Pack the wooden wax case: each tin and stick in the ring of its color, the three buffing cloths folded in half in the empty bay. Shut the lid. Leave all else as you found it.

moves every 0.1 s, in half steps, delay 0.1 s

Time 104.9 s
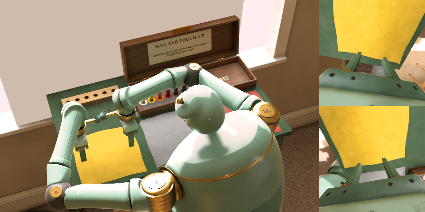C546 R463856549500600500465500594060e524807587 L419856532499600500535501406060e415823464

R502544501 L503538499
R502538501 L503534499
R503530499500502500500 L503526499
R501520498 L503518499501500498500
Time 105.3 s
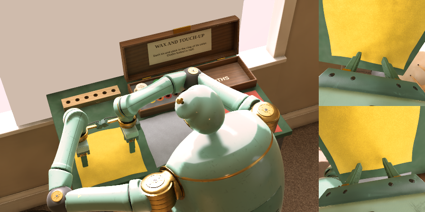C546 R463866549500600500465500594060e524813588 L420864532499600500535500406060e416829463

R500514500 L503512499
R500512500 L501510498
R502510501 L501510498
R503510499 L500510500
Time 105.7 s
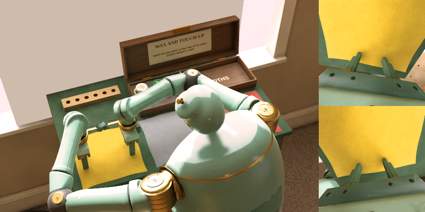C546 R463869549500600500465500594060e524815588 L420867532500600500535500406060e416831462

R501508498 L502508501
R501504498
hold
L502504501
hold
R501504498500500500492 L503504499498500499492
